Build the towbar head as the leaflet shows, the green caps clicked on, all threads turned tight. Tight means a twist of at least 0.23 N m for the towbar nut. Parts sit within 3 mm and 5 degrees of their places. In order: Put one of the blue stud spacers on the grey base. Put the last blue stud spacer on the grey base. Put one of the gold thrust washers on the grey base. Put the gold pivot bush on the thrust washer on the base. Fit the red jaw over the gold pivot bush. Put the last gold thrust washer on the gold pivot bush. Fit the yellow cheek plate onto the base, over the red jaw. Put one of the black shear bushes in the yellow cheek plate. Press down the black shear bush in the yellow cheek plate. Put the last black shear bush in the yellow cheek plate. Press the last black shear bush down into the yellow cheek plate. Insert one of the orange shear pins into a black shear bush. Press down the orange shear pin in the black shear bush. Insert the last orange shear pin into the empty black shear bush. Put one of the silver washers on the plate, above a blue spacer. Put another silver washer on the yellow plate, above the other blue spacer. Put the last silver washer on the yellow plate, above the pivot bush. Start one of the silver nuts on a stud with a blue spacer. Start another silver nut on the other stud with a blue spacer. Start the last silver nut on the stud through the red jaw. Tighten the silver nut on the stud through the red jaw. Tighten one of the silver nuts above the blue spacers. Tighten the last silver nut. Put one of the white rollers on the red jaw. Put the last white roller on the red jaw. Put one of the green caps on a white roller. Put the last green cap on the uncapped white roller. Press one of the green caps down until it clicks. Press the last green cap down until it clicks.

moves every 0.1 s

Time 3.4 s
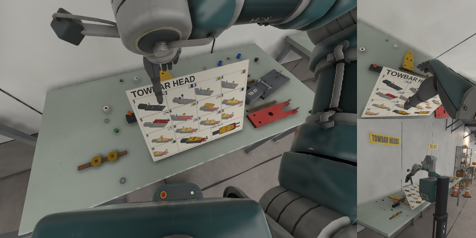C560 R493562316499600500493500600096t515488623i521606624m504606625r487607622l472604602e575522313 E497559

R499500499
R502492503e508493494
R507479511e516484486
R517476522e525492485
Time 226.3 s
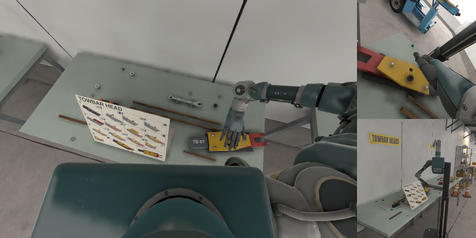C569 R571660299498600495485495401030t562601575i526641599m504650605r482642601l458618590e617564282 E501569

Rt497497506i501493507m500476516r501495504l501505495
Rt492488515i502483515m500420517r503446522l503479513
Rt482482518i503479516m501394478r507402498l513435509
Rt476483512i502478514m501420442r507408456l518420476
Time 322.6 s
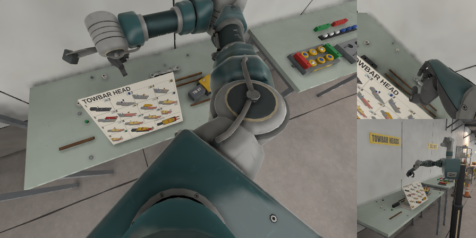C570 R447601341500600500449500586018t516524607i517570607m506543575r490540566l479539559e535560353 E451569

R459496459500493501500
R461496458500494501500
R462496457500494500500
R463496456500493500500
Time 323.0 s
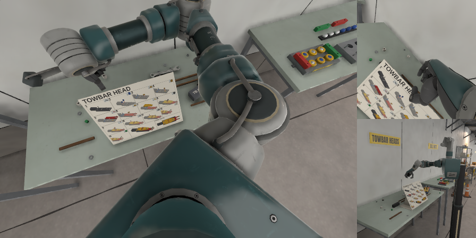C570 R430600324500600500442500581018t516524607i517570607m506543575r490540566l479539559e512562351 E451569

R463496455500493500500
R465497454500494501500
R465500453500494501500
R466505454500493500500
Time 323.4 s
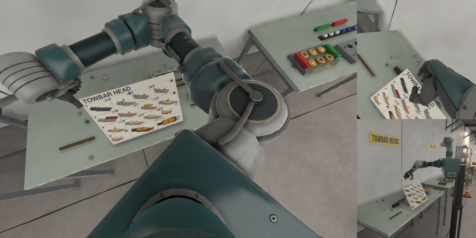C570 R415599305500600500434500575018t516524607i517570607m506543575r490540566l479539559e491562344 E451569

R466511455500493500500
R467517456500493501500
R469523458500493501500e467501473
R472530462500494500500e472501475
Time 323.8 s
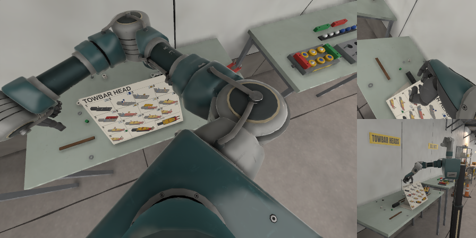C570 R401606287500600501427500568018t516524607i517570607m506543575r490540566l479539559e475563332 E451569

R475537465500494500500e477511475
R478543469499493501500e483520477
R481547474499493501500e488526478
R485550479500493500500
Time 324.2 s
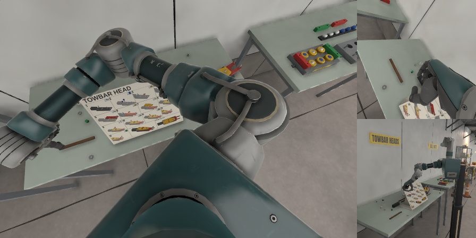C569 R391623275500600500421500561018t516524607i517570607m506543575r490540566l479539559e467569322 E451569

R488553482500493500500
R491554486500494501500e502539482
R493555488500494501500e509548481
R495557491500493501500e511546481
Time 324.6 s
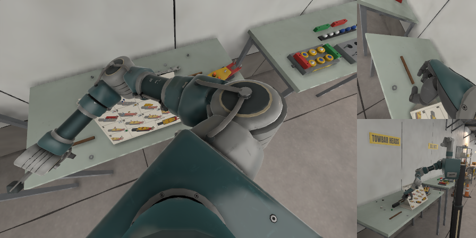C569 R387646268500600500415500553018t516524607i517570607m506543575r490540566l479539559e467584314 E451569

R497557494500493501500e509535483
R499557496500494500500e511533482
R499555497500494500500e512532480
R501547498500495500500e510525483
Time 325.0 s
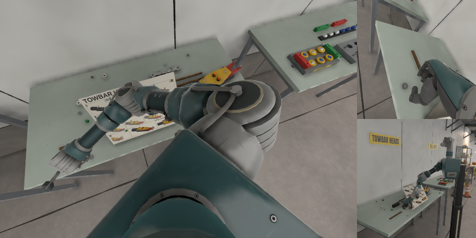C569 R385669266501600500411501545018t516524607i517570607m506543575r490540566l479539559e471599305 E451569

R501535499500496501500
R501519500
R501507500
R501501500
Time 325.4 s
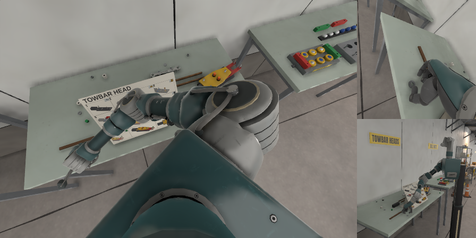C569 R385679266500600500409500542018t516524607i517570607m506543575r490540566l479539559e472603302 E451569

hold
R501500500
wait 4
R502500499
hold
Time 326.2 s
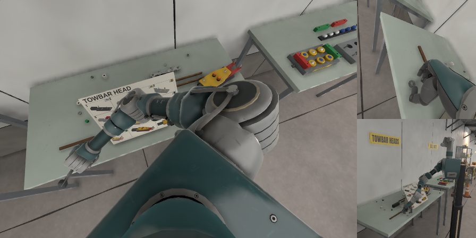C569 R385679266500600500409500542018t516524607i517570607m506543575r490540566l479539559e472603302 E451569

hold
hold
R502506499
R503512500
R503513500
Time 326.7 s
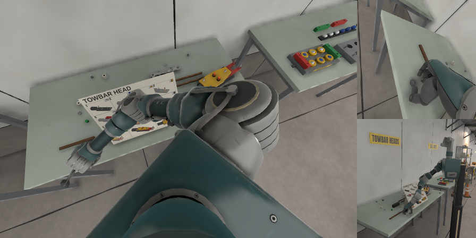C569 R386682266500600500409500542018t516524607i517570607m506543575r490540566l479539559e473604301 E451569

R501510500
R501508499
R501507499
hold
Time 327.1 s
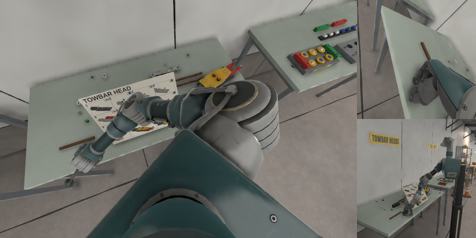C569 R386685266500600500409500542018t516524607i517570607m506543575r490540566l479539559e473605300 E451569

hold
Rt501503500i500498501
Rt501505500i500496501
R501501499
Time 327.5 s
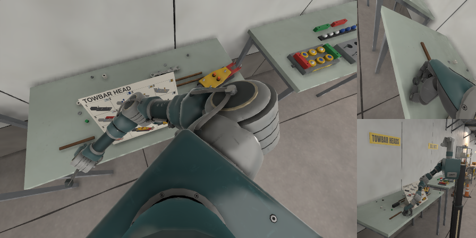C569 R386685266500600500409500542014t517527606i517568607m506543575r490540566l479539559e473605300 E451569

Ri501496501
Ri500496501
Rt500501500i500495501
Rt500502500i500495500
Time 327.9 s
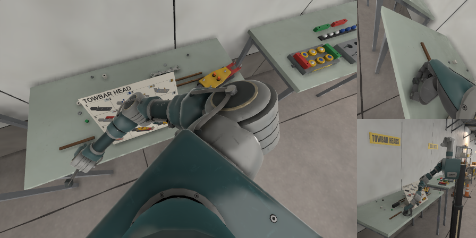C569 R386685266499600500409499542010t517529607i518564608m506543575r490540566l479539559e473605300 E451569

Rt500501500i500500501
Rt500501499i500498499m500500499r500500499
Rt501503498i501497498m500500497r500500497l501501498
hold
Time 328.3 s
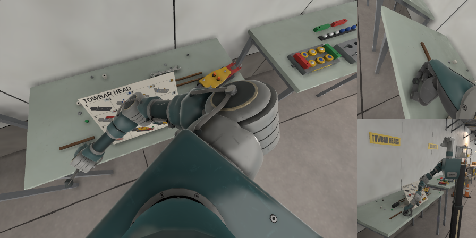C569 R386685266500600500409500542009t517529606i518563607m506543573r490541564l479539558e473605300 E451569

Rt501504499i501496499m500500497r500500497l501500497
Rm500500497r500500497l500500498
Rt500503499m500500497l500500498
Rm500500497r500500497l500500498
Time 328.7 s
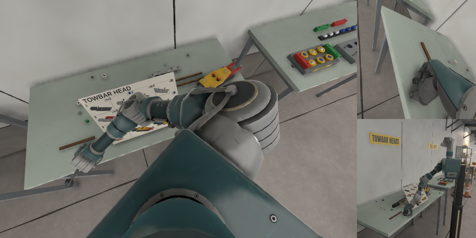C569 R386685266500600500409500542009t518529607i518563607m506544569r490540561l479539555e473605300 E451569

hold
Rm500500497r500501497l500501498
hold
hold
R501499499m500501498r499501499l500501499
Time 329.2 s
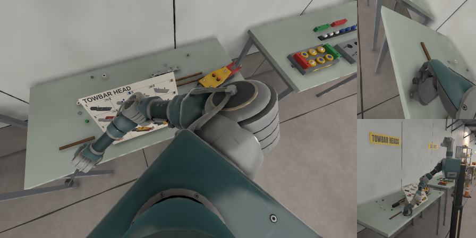C569 R386685266500600500409500542009t518529607i518563607m506544566r490541558l479540553e473605300 E451569

R501496499
R501493499
R501489499t500504498i500496499
R501481500500502500500
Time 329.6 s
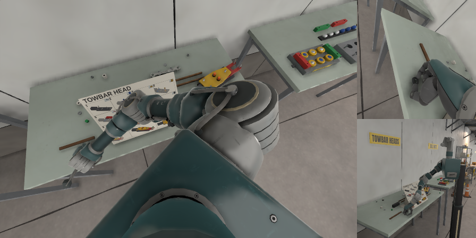C569 R386682266500600500409500542008t517530606i518563608m506545564r490542558l478541552e473604301 E451569

R500472501500505500500
R500458501500509500500i501495498
R501448501500512500500e495486511
R502442502500513500500e494485510
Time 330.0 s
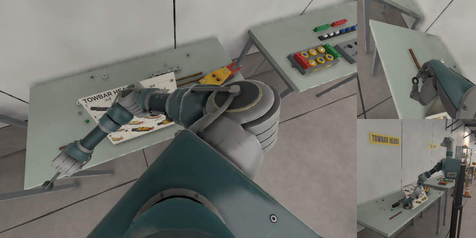C569 R386663267499600500416500554008t517530606i518563608m506545564r490542558l478541552e471599306 E451569

R504442504500514499500e492481510
R505442507500514499500e487471512
R506443509501514500500e487466513
R508443512501514500500e488461515
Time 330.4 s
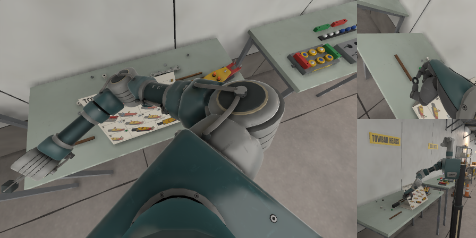C569 R389640270499600500428499570008t517530606i518563608m506545564r490542558l478541552e467589311 E451569

R510444514500514499500e489457516
R512446518500514499500e493456518
R515448522500514499500e498453520
R518452527500514500500e503447523
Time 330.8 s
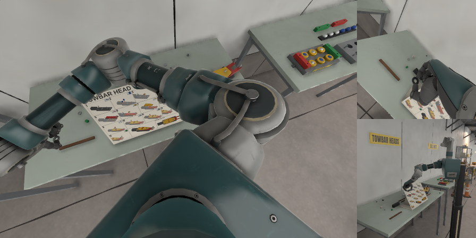C569 R394617278500600500444500583008t517530606i518563608m506545564r490542558l478541552e465571319 E451569

R521456532500514500500e509443525
R524463537500514499500e516446526
R527469541500514499500
R529478544500515499500e527462525
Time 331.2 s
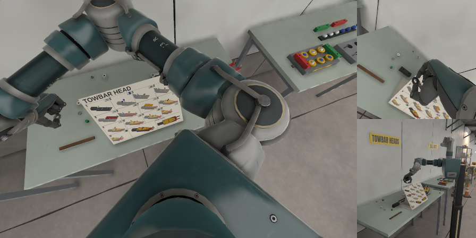C569 R404603295499600500461500592008t517530606i518563608m506545564r490542558l478541552e471550330 E451569

R531486546500515499500e530463524
R531491547501514499500e533474524
R532497546500514499500e535489524
R532502546500514500500t501502499e536487521
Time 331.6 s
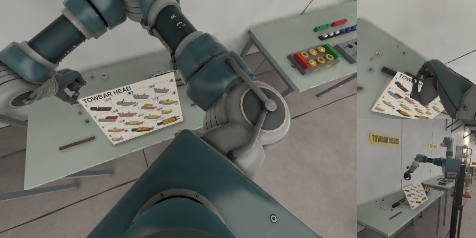C570 R417600315500600499482501598008t517530606i518563608m506545564r490542558l478541552e485539340 E451569

R532502546501514500500t501501500i501496498m500500501r500500501l500500501e536488519
R533502545501514499500m500500502r500500502
R535503543500514499500m500499503l501499502
R538503541500514500500t499502499
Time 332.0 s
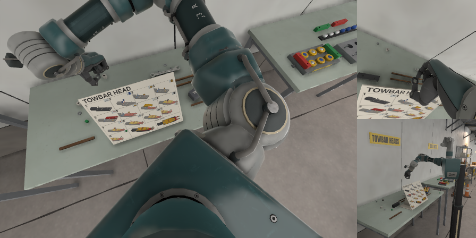C570 R431602334500600499502501600008t518530607i518562608m506544567r490542559l478541554e500537347 E451569

R541502539501514500500
R544502536501513499500
R545502533500514499500
R547502530500514500500
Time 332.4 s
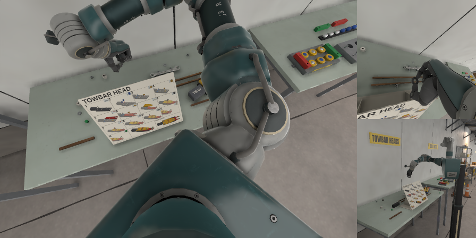C570 R450603350500600499522501598008t518530607i518562608m506544567r490542560l479540554e518538352 E451569

R549502528501514500500
R551502525501514499500
R552502523500514499500e546503498
R553502521500514499500
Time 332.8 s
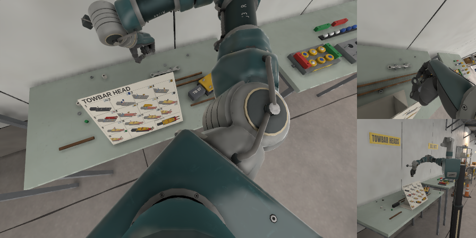C570 R471604361500600499541501591008t518530607i518562608m506544567r490542560l479540554e538540353 E451569

R553502519501514500500
R554502517501514500500
R554503515500513499500
R555504515500514499500
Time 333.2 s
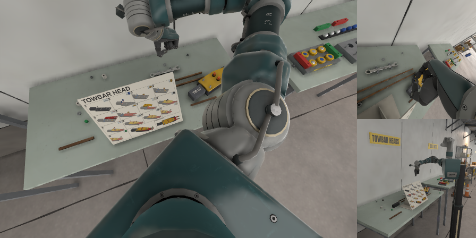C570 R494605369500600500559500581008t518530607i518562608m506544567r490542560l479540554e558544349 E451569

R555506514500514499500
R554510513500514500500
R553515512501514500500
R551521512501514499500
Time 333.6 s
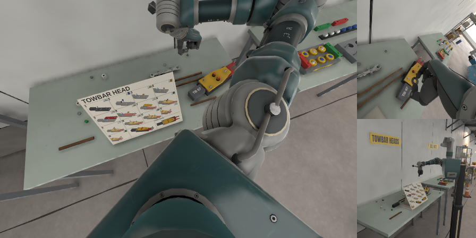C570 R516611376499600500574501567008t518530607i518562608m506544567r490542560l479540554e576550341 E451569

R548527512500514499500
R543533511500514499500
R539539509501513500500
R533544507501513500500
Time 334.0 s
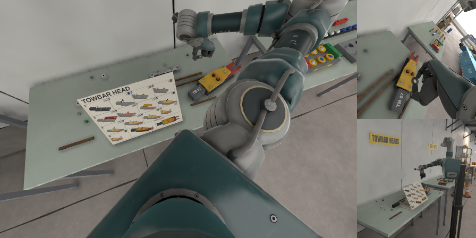C570 R534626381500600500586500551008t518530607i518562608m506544567r490542560l479540554e584553335 E451569

R528548505501514500500
R521551504501514500500t501503498
R516553503500514500500
R510554502500514499500t500504497i500496498m500501499r500500499l500500499
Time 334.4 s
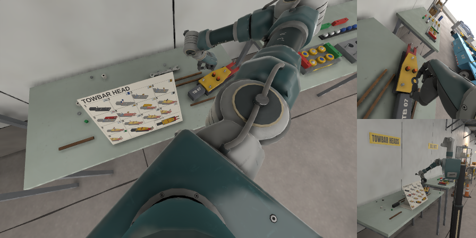C570 R542648383500600499595500532008t518530607i518562608m506544567r490542560l479540554e579554339 E451569

R507553501501513499500t500504498m500501498l500501499
R504545499501510500500r500501498l500501498
R502533498500507501500m500500498
R501518498
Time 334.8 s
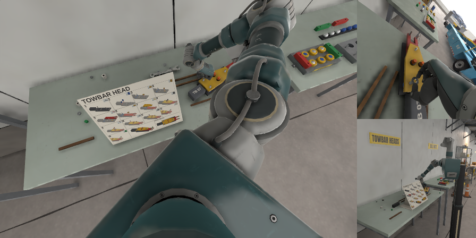C570 R544666383500600500598500519008t518530607i518562608m506544565r490543558l478541552e567558345 E451569

R501506498500501500500
Rt500503498
Rt500502499i501497499m500500501r500499501l501500501
Rm500500502l501499502
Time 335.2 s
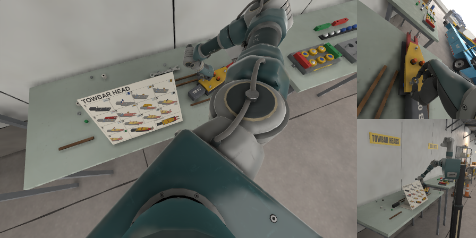C570 R544667383500600500598500519008t518530607i518562608m506544565r490542558l479541553e566559346 E451569

Rm500500503r500499502
hold
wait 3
R499498498
hold
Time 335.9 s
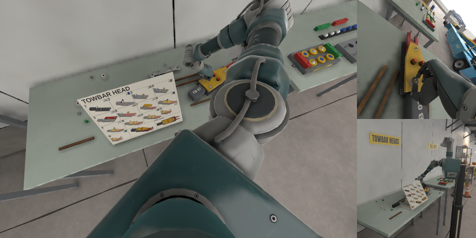C570 R544667383500600500598500519008t518530607i518562608m506544567r490541560l479540554e566559346 E451569

hold
hold
R500502497502500499500
R500504496
R500504497502500499500
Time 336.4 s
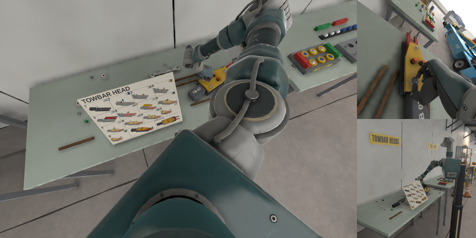C570 R544668383501600501598499519008t518530607i518562608m506544567r490541560l479540554e565559346 E451569

R500502499
R500501499
R500501498
R501502498
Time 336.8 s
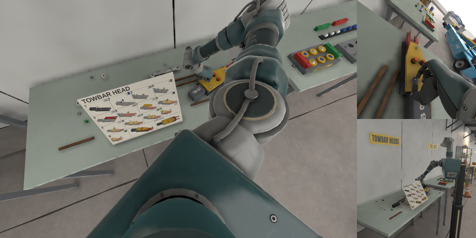C570 R544669383501600502598498519008t518530607i518562608m506544567r490541560l479540554e565560346 E451569

R501504498
R500507498
R499509498
R499507499
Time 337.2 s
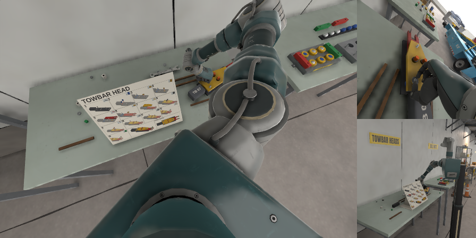C570 R544672383501600502598498519008t518530607i518563608m506544567r490541560l479540554e563561347 E451569

R500504499
hold
hold
hold
Rt500501499i500498499
